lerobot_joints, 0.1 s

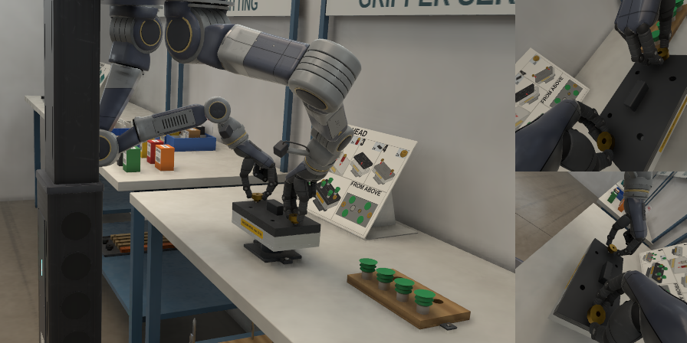R joints 65 78 -122 105 104 -38 -60, 355 -158 125, 0 0 -100, 11 99 0, 21, tips 13 26 124, 24 63 126, 6 62 124, -10 42 56, -22 42 51. L joints 24 -15 -47 118 -7 -70 -7, 356 39 124, 0 1 -100, -90 43 0, 21, tips 15 -28 124, 24 -65 126, 6 -63 125, -10 -43 56, -22 -42 51. Torso joints 730. Base. Camera -359 -1336 514, 45 87 -21, 89 -45 6
{"right_j1.pos": 65.3, "right_j2.pos": 78.4, "right_j3.pos": -121.8, "right_j4.pos": 104.8, "right_j5.pos": 104.3, "right_j6.pos": -37.5, "right_j7.pos": -59.9, "right_grip.pos": 22, "right_thumb_x.pos": 13.1, "right_thumb_y.pos": 26.5, "right_thumb_z.pos": 123.6, "right_index_x.pos": 24.4, "right_index_y.pos": 62.6, "right_index_z.pos": 125.5, "right_middle_x.pos": 6.2, "right_middle_y.pos": 61.8, "right_middle_z.pos": 124.5, "right_ring_x.pos": -9.7, "right_ring_y.pos": 42.3, "right_ring_z.pos": 56.1, "right_little_x.pos": -21.9, "right_little_y.pos": 41.5, "right_little_z.pos": 50.7, "left_j1.pos": 23.7, "left_j2.pos": -15.0, "left_j3.pos": -46.9, "left_j4.pos": 118.0, "left_j5.pos": -7.4, "left_j6.pos": -70.5, "left_j7.pos": -7.1, "left_grip.pos": 22, "left_thumb_x.pos": 15.0, "left_thumb_y.pos": -27.9, "left_thumb_z.pos": 124.0, "left_index_x.pos": 24.1, "left_index_y.pos": -65.0, "left_index_z.pos": 125.7, "left_middle_x.pos": 6.2, "left_middle_y.pos": -62.5, "left_middle_z.pos": 124.9, "left_ring_x.pos": -10.1, "left_ring_y.pos": -43.2, "left_ring_z.pos": 55.7, "left_little_x.pos": -21.9, "left_little_y.pos": -41.8, "left_little_z.pos": 50.7, "t1.pos": 730.1, "forward.pos": 0.0, "left.pos": 0.0, "turn_left.pos": 0.0}

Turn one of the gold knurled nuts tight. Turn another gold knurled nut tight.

{"right_j1.pos": 66.0, "right_j2.pos": 82.3, "right_j3.pos": -127.6, "right_j4.pos": 110.3, "right_j5.pos": 90.3, "right_j6.pos": -24.8, "right_j7.pos": -35.0, "right_grip.pos": 6, "right_thumb_x.pos": 18.2, "right_thumb_y.pos": 38.4, "right_thumb_z.pos": 120.7, "right_index_x.pos": 23.0, "right_index_y.pos": 53.5, "right_index_z.pos": 122.7, "right_middle_x.pos": 6.0, "right_middle_y.pos": 57.2, "right_middle_z.pos": 122.5, "right_ring_x.pos": -10.7, "right_ring_y.pos": 43.3, "right_ring_z.pos": 56.1, "right_little_x.pos": -21.2, "right_little_y.pos": 40.8, "right_little_z.pos": 51.3, "left_j1.pos": 22.7, "left_j2.pos": -12.1, "left_j3.pos": -40.9, "left_j4.pos": 117.4, "left_j5.pos": 6.9, "left_j6.pos": -73.8, "left_j7.pos": -24.5, "left_grip.pos": 6, "left_thumb_x.pos": 16.6, "left_thumb_y.pos": -39.3, "left_thumb_z.pos": 121.0, "left_index_x.pos": 22.8, "left_index_y.pos": -54.7, "left_index_z.pos": 122.5, "left_middle_x.pos": 5.6, "left_middle_y.pos": -57.1, "left_middle_z.pos": 122.7, "left_ring_x.pos": -10.2, "left_ring_y.pos": -43.5, "left_ring_z.pos": 55.6, "left_little_x.pos": -21.5, "left_little_y.pos": -41.8, "left_little_z.pos": 50.6, "t1.pos": 730.1, "forward.pos": -0.2, "left.pos": 0.0, "turn_left.pos": 0.0}
